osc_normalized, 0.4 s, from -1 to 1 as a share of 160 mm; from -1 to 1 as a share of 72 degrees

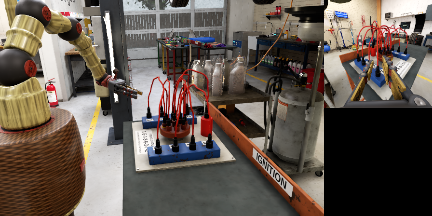R 391 472 175, 76 -63 -18, -63 -77 3, 30. Base. Camera 479 -814 548, 3 94 -34, 100 -5 -4

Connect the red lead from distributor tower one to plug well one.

[0.003, 0.003, 0.000, 0.000, 0.000, 0.000, 0.22, 0.000, 0.000, 0.000]
